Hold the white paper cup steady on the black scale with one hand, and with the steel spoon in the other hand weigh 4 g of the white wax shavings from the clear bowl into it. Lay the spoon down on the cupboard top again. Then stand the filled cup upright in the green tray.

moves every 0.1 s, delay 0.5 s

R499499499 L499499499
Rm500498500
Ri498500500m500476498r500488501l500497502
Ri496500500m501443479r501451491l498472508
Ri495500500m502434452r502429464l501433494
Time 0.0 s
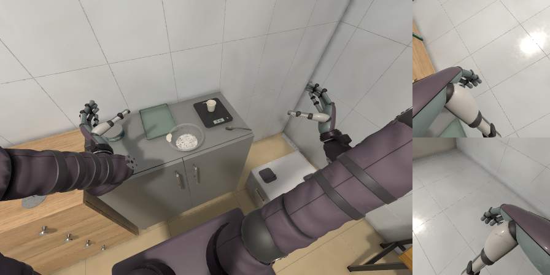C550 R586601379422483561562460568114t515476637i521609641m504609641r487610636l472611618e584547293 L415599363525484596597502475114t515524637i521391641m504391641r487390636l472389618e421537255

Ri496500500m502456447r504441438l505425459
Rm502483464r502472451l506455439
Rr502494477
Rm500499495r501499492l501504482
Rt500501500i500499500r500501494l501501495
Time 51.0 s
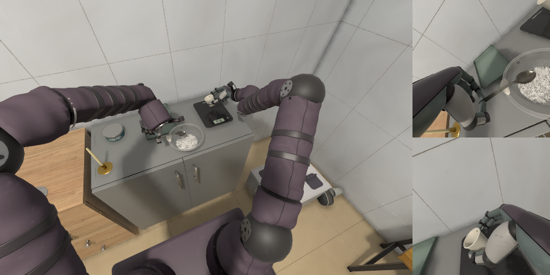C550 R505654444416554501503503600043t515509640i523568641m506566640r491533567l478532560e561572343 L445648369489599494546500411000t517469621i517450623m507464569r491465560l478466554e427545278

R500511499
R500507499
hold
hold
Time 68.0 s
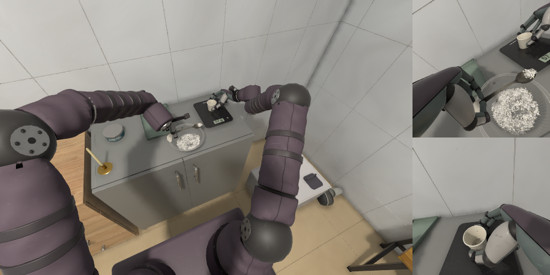C550 R506664444427567487483500598041t515511640i524567641m506566640r491533567l478532560e558579347 L464655388516599507539500408000t517469621i518450622m507464569r491465560l478466554e433553290

L529503550502485499500
L526504544502487499500
L521504535502490499500
L513502522
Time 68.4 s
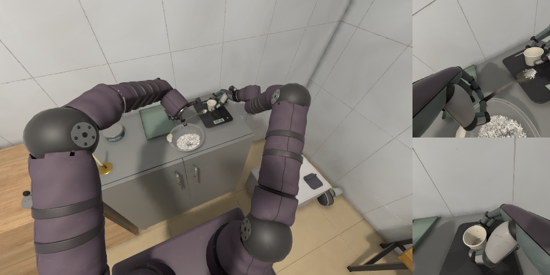C550 R506664444427567487483500598040t515511640i524567641m506566640r491533567l478532560e558579347 L472653404516598510554500416000t517469621i518450622m507464569r491465560l478466554e442563301

L507500510501497499500
hold
L500499500501499500500
hold
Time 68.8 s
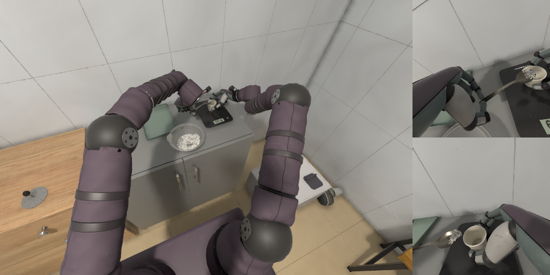C550 R506664444427567487483500598040t515511640i524567641m506566640r491533567l478532560e558579347 L480654420516598514566500425000t517469621i518450622m507464569r491465560l478466554e453579311

hold
hold
L498497500501502502500
L497495503501505506500
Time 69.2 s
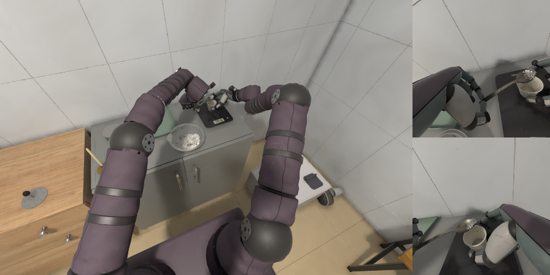C550 R506664444427567487483500598041t515511640i524567641m506566640r491533567l478532560e558579347 L483655424516598515569500427000t517469621i518450622m507464569r491465560l478466554e455583312

L494492506502509511500
L493491509503513515500
L492489511504515517500
L493487512505516518500
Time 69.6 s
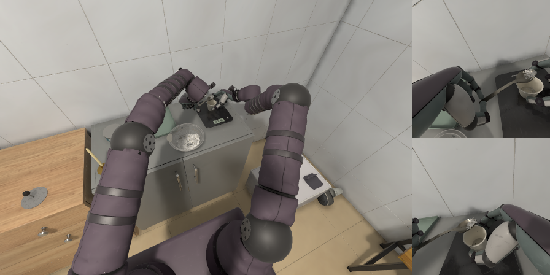C550 R506664444427567487483500598041t515511640i524567641m506566640r491533567l478532560e558579347 L483655424516597516569501428000t517469621i518450622m507464569r491465560l478466554e456583312

L494486513505516519500
L495485513505516519500e512503500
L497486513505517520500
L498485513505517520500
